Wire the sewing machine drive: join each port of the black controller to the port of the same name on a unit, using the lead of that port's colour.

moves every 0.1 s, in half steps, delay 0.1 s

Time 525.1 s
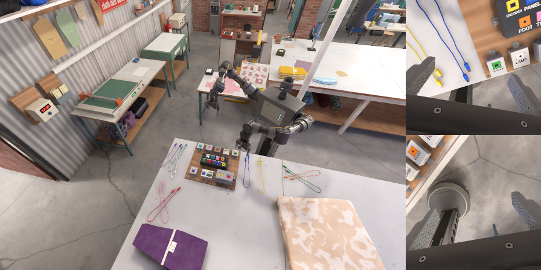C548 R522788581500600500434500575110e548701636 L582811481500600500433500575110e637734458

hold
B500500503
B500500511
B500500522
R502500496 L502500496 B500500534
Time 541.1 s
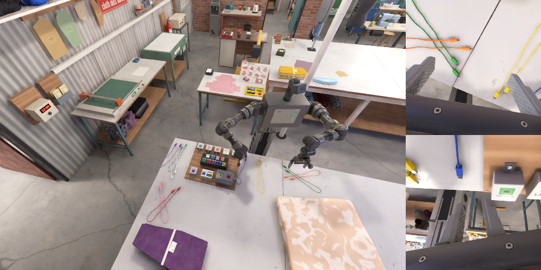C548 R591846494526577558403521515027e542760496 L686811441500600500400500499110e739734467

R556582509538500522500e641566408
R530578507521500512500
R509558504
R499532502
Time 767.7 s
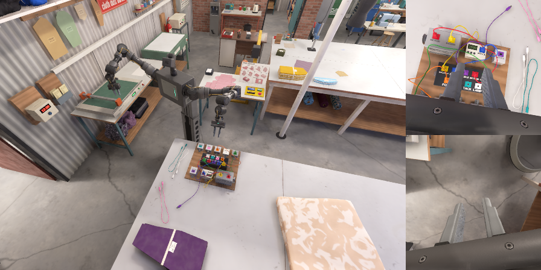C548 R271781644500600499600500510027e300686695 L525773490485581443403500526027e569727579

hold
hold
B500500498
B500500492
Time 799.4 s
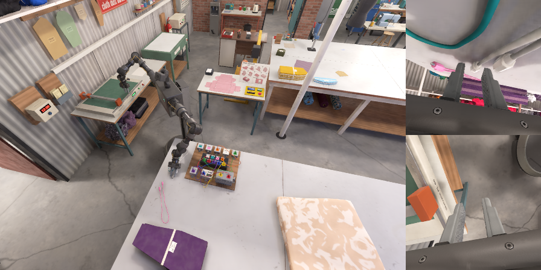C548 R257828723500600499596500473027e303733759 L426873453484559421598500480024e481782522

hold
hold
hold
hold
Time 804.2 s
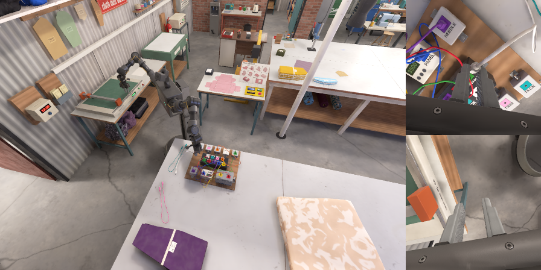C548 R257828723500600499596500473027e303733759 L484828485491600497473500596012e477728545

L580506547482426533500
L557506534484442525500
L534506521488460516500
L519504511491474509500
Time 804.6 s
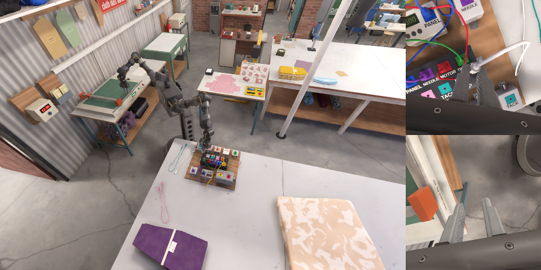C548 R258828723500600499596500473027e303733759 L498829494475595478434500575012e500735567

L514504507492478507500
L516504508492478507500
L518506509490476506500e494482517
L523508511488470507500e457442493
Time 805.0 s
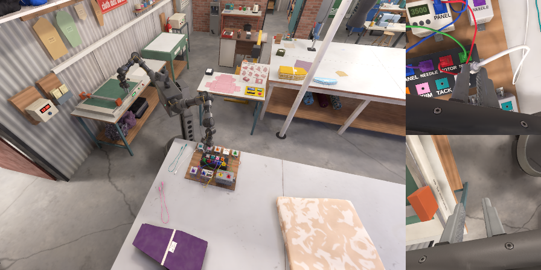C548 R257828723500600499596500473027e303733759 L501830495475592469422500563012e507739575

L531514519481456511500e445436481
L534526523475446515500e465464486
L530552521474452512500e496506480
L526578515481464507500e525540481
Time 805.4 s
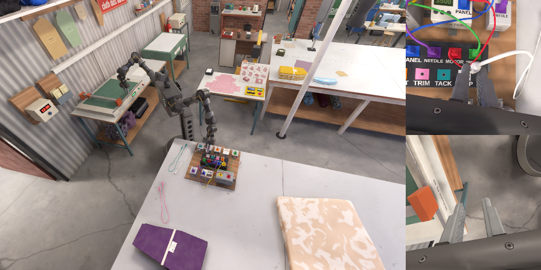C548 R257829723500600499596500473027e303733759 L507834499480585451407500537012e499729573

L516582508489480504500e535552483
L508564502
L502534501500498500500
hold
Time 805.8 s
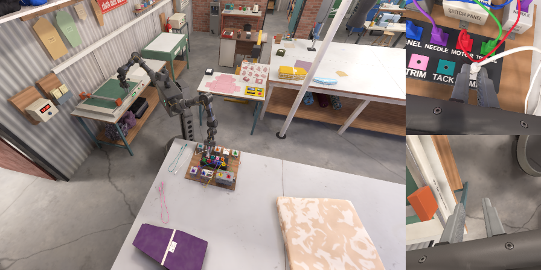C548 R258828722500600499596500473027e303733759 L510848500485581443403500526012e504738570

hold
hold
hold
hold
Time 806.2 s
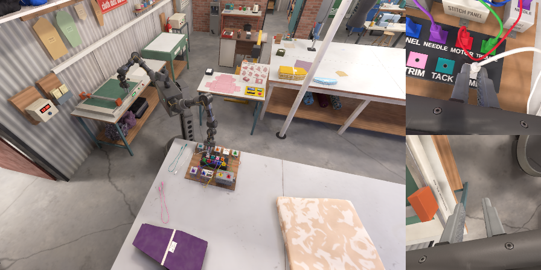C548 R257828723500600499596500473027e303733759 L510849501485581443403500525012e505739570

hold
L498504499
L498508499
L498512499
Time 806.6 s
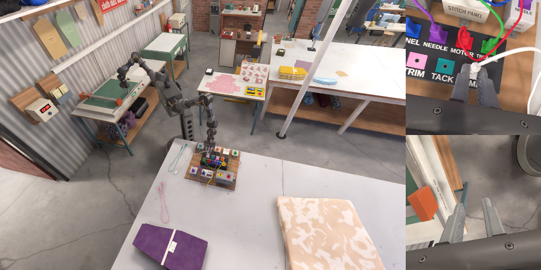C548 R257828723500600499596500473027e303733759 L510849500485581443403500525012e505739569

L499514497
L499514497
L500512500
L499510502
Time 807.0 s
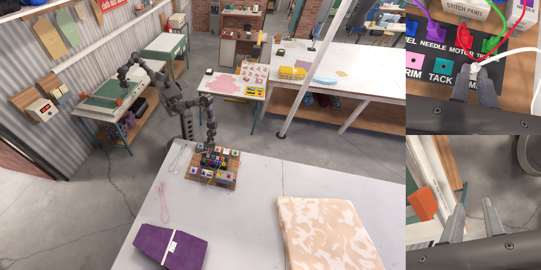C548 R257828723500600499596500473027e303733759 L509852500485581444403500525012e506741568

L499510502
L500510500
L500512500
L500514500
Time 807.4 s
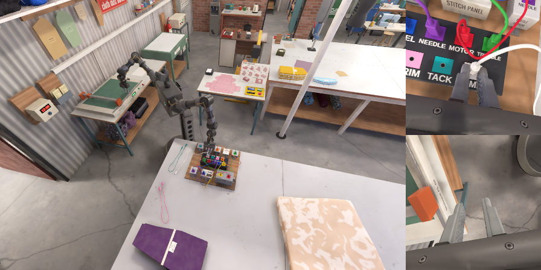C548 R257828723500600499596500473027e303733759 L509853500485581443403500525013e506742568

L500516500
L500520500
L500522500
L501524498
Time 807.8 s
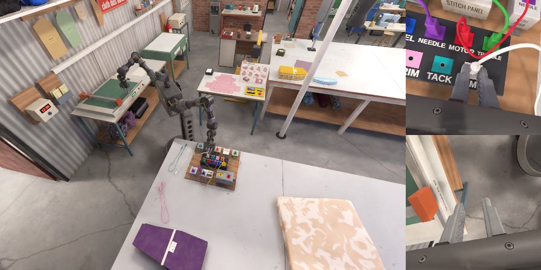C548 R257829723500600499596500473027e303733759 L509854500485580442403500525013e507744568

L501528498
L501532498
hold
hold
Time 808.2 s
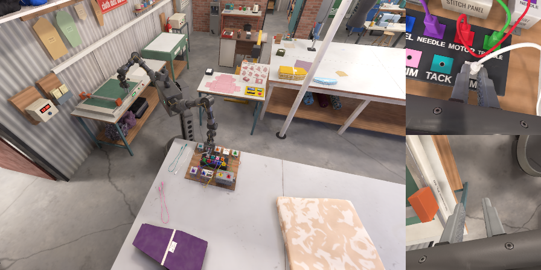C548 R257829723500600499596500473027e303733759 L509855500485579441403500525013e508745568

L501520498
L501516498
L501512498
L501506498
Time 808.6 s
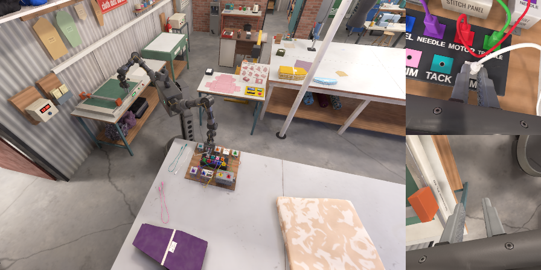C548 R257829723500600499596500473027e303733759 L509855500485580441403500525013e508745569

L501502498
L501500498
hold
hold
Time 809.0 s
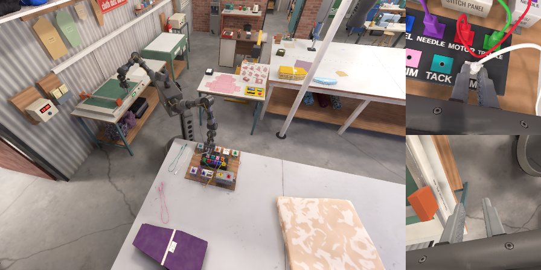C548 R257828723500600499596500473027e303733759 L509855500485581443403500525013e507744568

L501502498
L501506498
L501510498
L501514498
L501518498
L501522498
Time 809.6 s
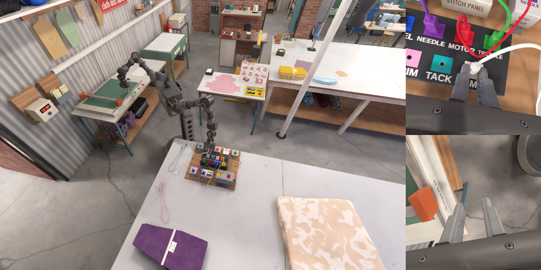C548 R257828723500600499596500473027e303733759 L509855500485580443403500525013e508744568

L501524498
hold
L501522498507500499500
L501518498
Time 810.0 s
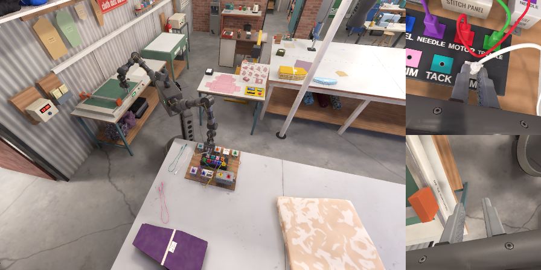C548 R257829723500600499596500473027e303733759 L509855500485579441403500525013e508745569

L501512498
L501508498
L501502498
L501500498
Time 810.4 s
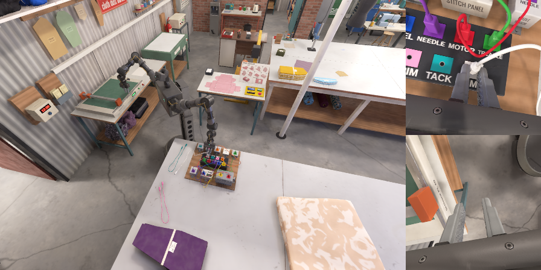C548 R257828723500600499596500473027e303733759 L509855500485580442403500525013e508744568

hold
hold
L501500498500500500515
L500498500
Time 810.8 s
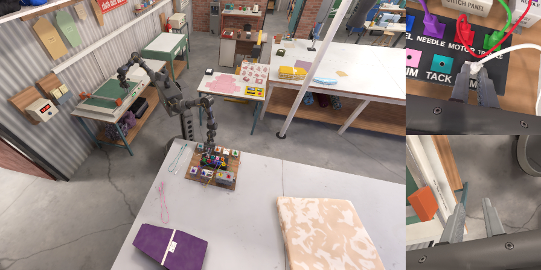C548 R257828723500600499596500473027e303733759 L509855500485581444403500525013e507744568

L503482508
L504460520
L506426529e464432520
L503402530500504496500e435412502
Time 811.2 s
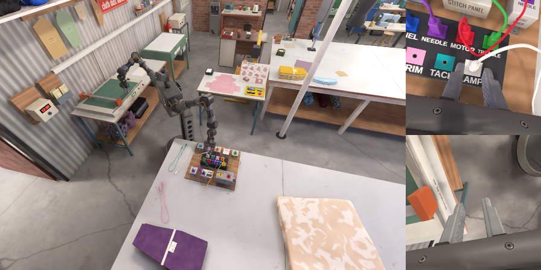C548 R257828722500600499596500473027e303733759 L510850502485581444403500525028e506741570

L488400516499522484500e407410467
L467418495495540473500e395428437
L449450478491556463500e408456428
L441474470487566458500e434476444
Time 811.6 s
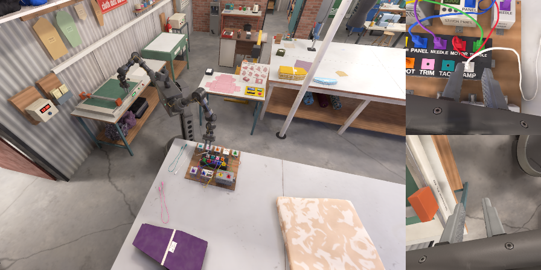C548 R257828723500600499596500473027e304733759 L507832505486582444410512541028e490724566

L440486467482570458500e457488464
L441488470480570457500
L440490472480570457500
L439492471480570457500
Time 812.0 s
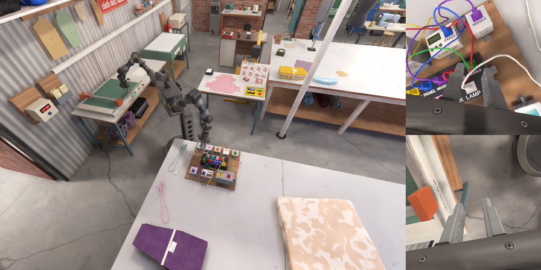C548 R258828723500600499596500473027e303733759 L495829498483580442445541573028e479720557

L438496468480570457500
L438498466479568455500
L438502468477566456500e464502468
L435502469476564458500
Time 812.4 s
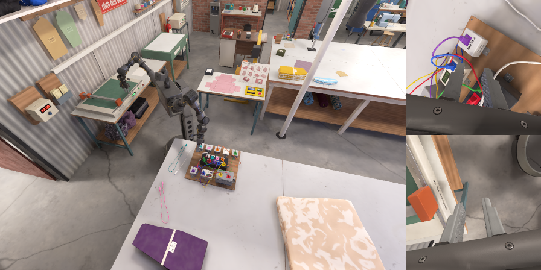C548 R257828723500600499596500473027e303733759 L483828492480578441498560580028e473720552

L431504467474566457500
L430506465474566457500
L432510466475566455500
L434512466473564454500
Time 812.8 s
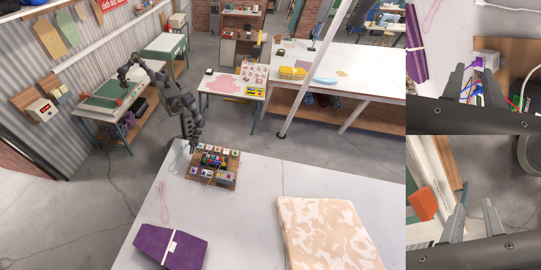C548 R257828723500600499596500473027e303733759 L469829486475574438549565558028e467721546

L434514466469564454500
L434518466466562455500
L434526466466562455500
L434534466466560455500
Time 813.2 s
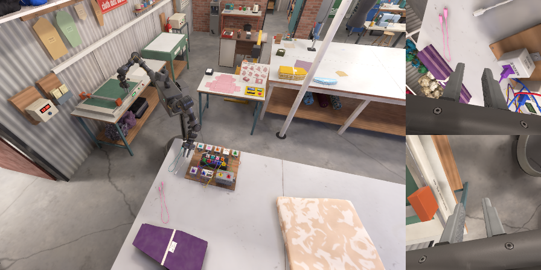C548 R257828723500600499596500473027e303733759 L456832479470569435584551516028e464725540

L432540466465560452500
L432548466465558452500
L438566468465554457500
L444584473464548463500
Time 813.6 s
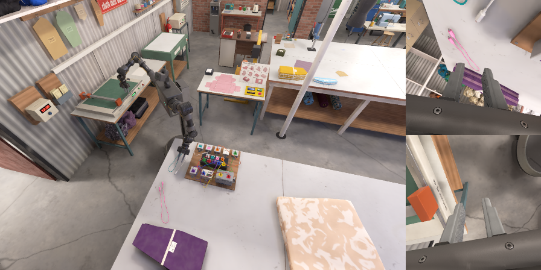C548 R257828723500600499596500473027e303733759 L443841472465565432593521471028e463733532

L460598481474534476500
L478600490485522486500
L491584496492510494500
L498558499
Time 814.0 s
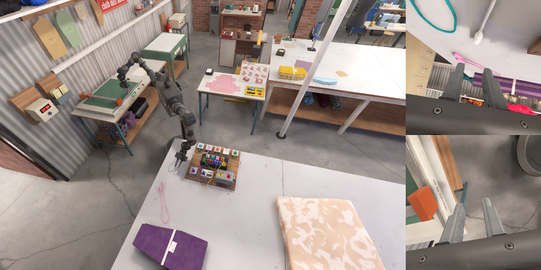C548 R257828722500600499596500473027e303733759 L436860468459560431586500449028e469754522

L499528502
L499510502
hold
hold
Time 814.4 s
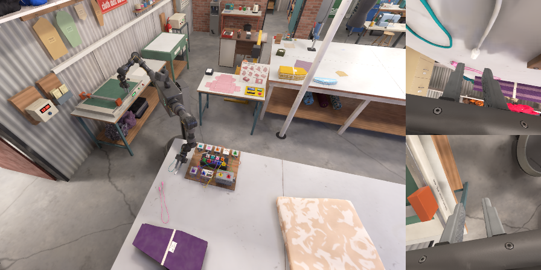C548 R257828723500600499596500473027e303733759 L436865468459559430586500449028e471762520

hold
L490510484
L479522470
L479536470
L486540482502498501473
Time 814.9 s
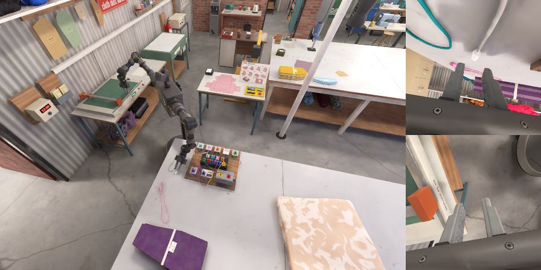C548 R257828723500600499596500473027e303733759 L434867466459559430586499449028e472764520

L494528493
hold
hold
L502498501
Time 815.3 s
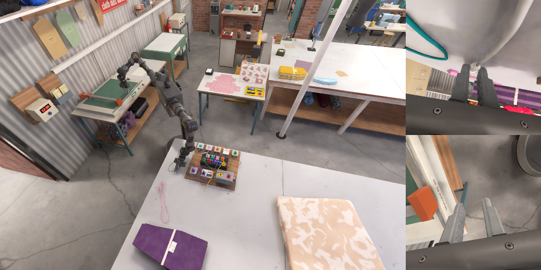C548 R257828723500600499596500473027e303733759 L432873463459559430587500450013e473770519

L500478500
L500454500
L502420501500498500500
L505396503503494499500e468392525
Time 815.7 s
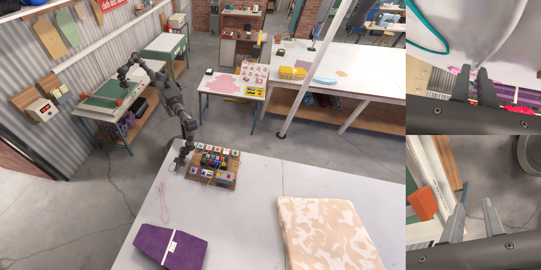C548 R257828722500600499596500473027e303733759 L432869463460559430587500450013e472766519

L513380506511480496500e446356539
L523376511520464492500e419338554
L535376514529446490500e384330571
L543382521536434489500e388350586
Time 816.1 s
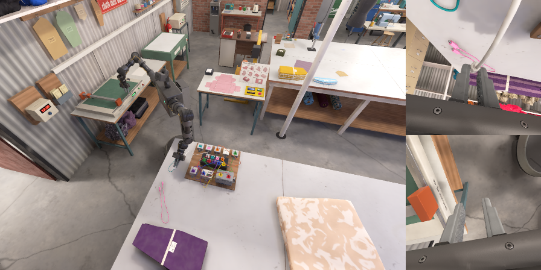C548 R257828723500600499596500473027e303733759 L435847464470565430592501461013e462740526

L557390525539426492500e432382592
L574398531541424497500e492420587
L597414537540424504500e544456570
L613432542540424508500e579486553
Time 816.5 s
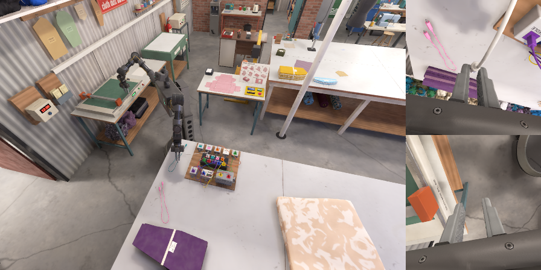C548 R257829723500600499596500473027e303733759 L445825469503582442600501506013e449716543

L625452548539428512500e606514537
L627470554534432516500e616536526
L630482557531434519500e619550521
L630490557528436520500e593548518
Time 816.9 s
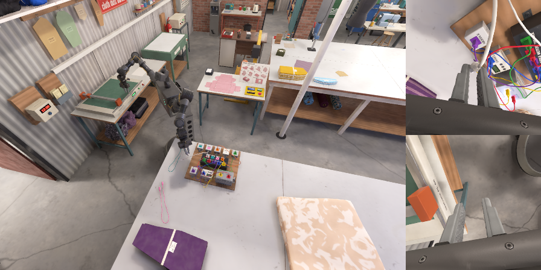C548 R257828723500600499596500473027e303733759 L468814478518594470585501552013e468716553

L632498558526438524500
L632506558523438526500
L632512558519438529500
L631518555517440530500
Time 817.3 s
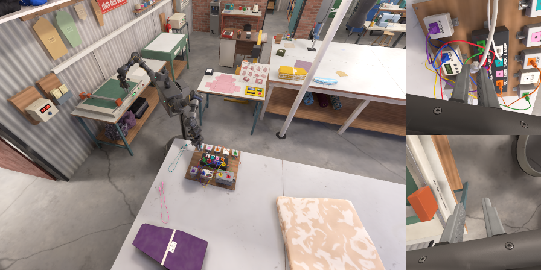C548 R257828723500600499596500473027e304733759 L493813490510599493556501583013e484724557

L631526555512440530500
L631530555510438531500
L625536555506436534500
L621538553503432537500
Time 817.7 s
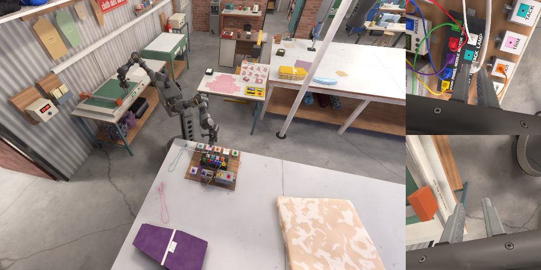C548 R257828723500600499596500473027e303733759 L519817501489599502517500598013e495735558

L612542549498428537500
L601546544492428536500
L589550540487428536500
L580558536484430534500
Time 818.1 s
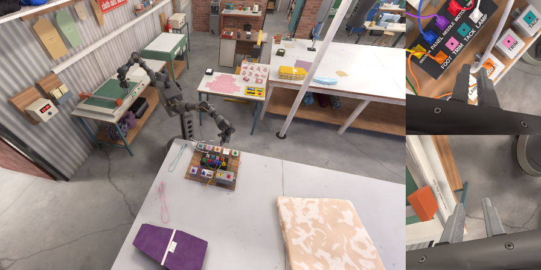C548 R257828723500600499596500473027e303733759 L541825510465593489470500595013e507753558

L566574529484440525500
L550590521487456518500
L529596514490472511500
L515592505496486505500
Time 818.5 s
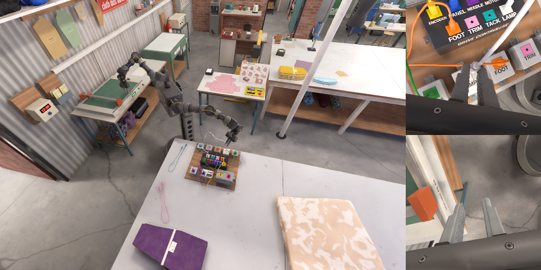C548 R257828723500600499596500473027e303733759 L555839517457583463434500575013e518773568

L506574501
L502556501501498498500
L500530500
hold
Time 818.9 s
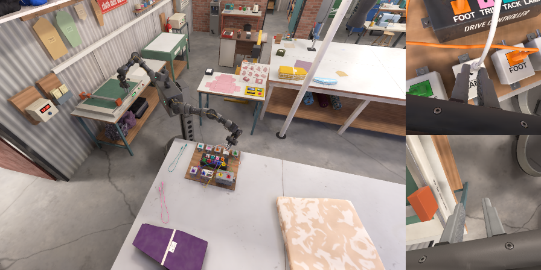C548 R257828723500600499596500473027e304733759 L556855517458581459430499571013e520784570

hold
hold
hold
hold
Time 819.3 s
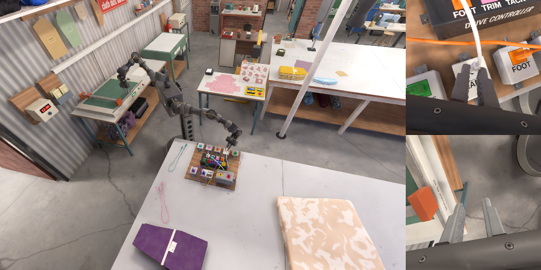C548 R257828723500600499596500473027e303733759 L557856517459581459429500571013e520785570

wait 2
L499502502
L499506502
L498510504
L498512504
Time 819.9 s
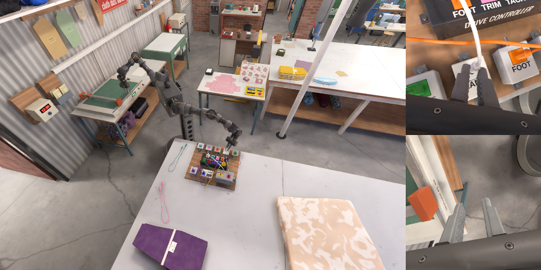C548 R257828723500600499596500473027e303733759 L556857517459581459429500571013e520785570

L498512504
L499512502
L500512500
L500510500
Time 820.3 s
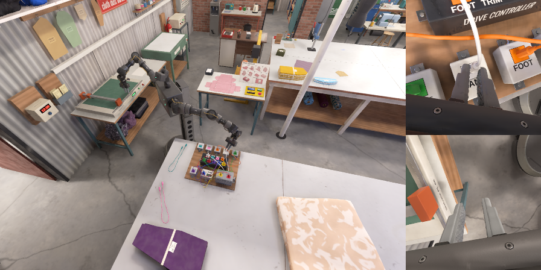C548 R257828723500600499596500473027e303733759 L556859518459581459429500571013e520787571

L500510500
L500512500
L500514500
L500516500
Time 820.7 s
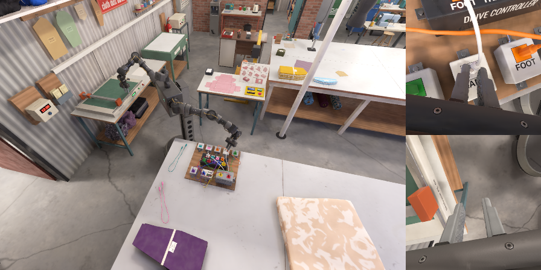C548 R257828723500600499596500473027e303733759 L556860518459581458429500571013e520788571

L500518500
L500522500
L500526500
L500528500
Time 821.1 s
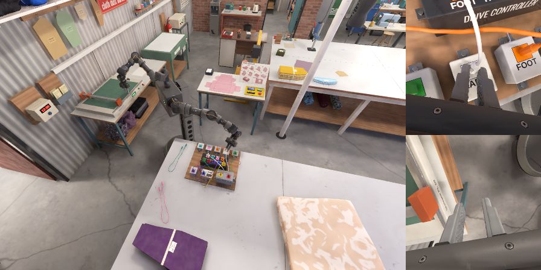C548 R257829723500600499596500473027e303733759 L556861518458580457429501571013e520789571

L498530499
L498524499
hold
L498518499
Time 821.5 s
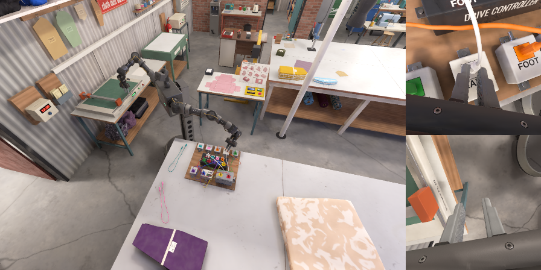C548 R257829723500600499596500473027e303733759 L556862518458580456429501570013e520790571

L498514499
L498508499
L498504499
L498500499
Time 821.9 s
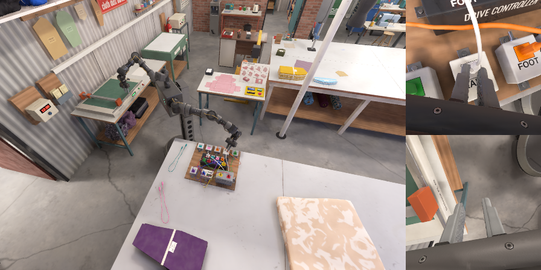C548 R257828723500600499596500473027e303733759 L556862518458580457429501571013e520790571

hold
hold
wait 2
L498504499
L498508499
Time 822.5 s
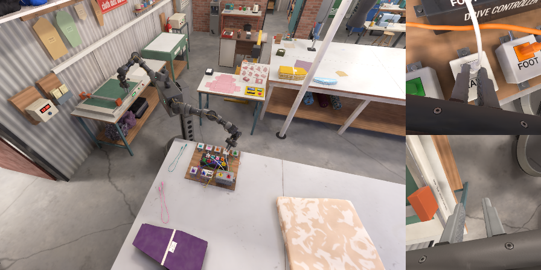C548 R257828723500600499596500473027e304733759 L556862518459581459429500571013e520789571

L498512499
L498516499
L498520499
L496524498
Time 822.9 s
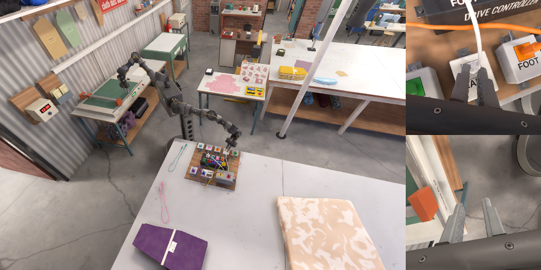C548 R257828723500600499596500473027e303733759 L556862518459581458429501571013e520790571

hold
hold
L497520496
L497514496
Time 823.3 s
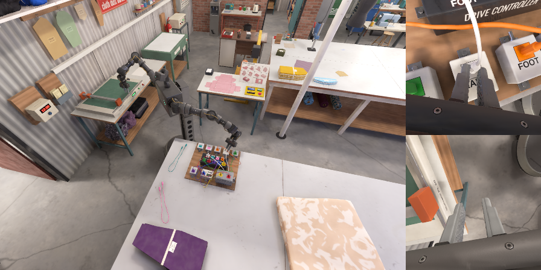C548 R257829723500600499596500473027e303733759 L556862518458580457429501570013e520790571

L497510496
L497504496
L496500498
hold
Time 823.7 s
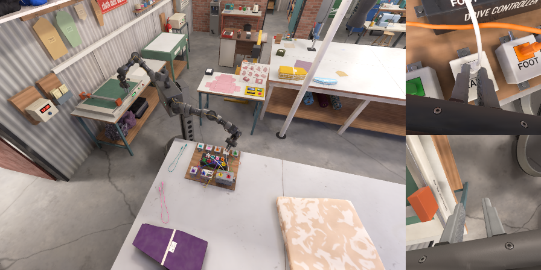C548 R257828723500600499596500473027e303733759 L556862518458581458429500571013e520789571

hold
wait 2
L496504498
L496508498
L496512498
